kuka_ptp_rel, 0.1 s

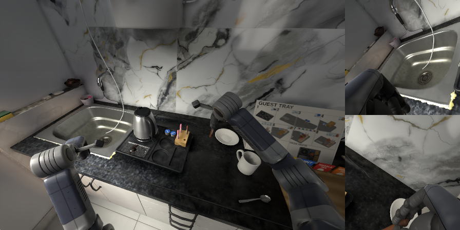R joints 32 69 -58 95 29 -102 56, 576 -187 1063, 6 -1 -100, 94 -34 6, 0, tips 15 38 124, 24 50 125, 6 56 125, -10 43 56, -22 42 51. L joints 17 19 13 124 -5 -92 -2, 443 395 1006, 21 13 -97, -83 -50 -25, 0, tips 21 -44 80, 17 -48 125, 6 -44 74, -10 -40 66, -22 -39 60. Torso joints 597. Base. Camera 121 3 1473, 80 2 -61, 3 -100 0

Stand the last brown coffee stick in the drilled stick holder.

R: PTP_REL {A1 -3.16, A2 1.01, A3 -0.21, A4 -2.53, A5 0.48, A6 1.73, A7 -0.66}
L: PTP_REL {A1 0.01, A2 0.08, A3 0.00, A4 0.01, A5 -0.01, A6 -0.08, A7 -0.02}
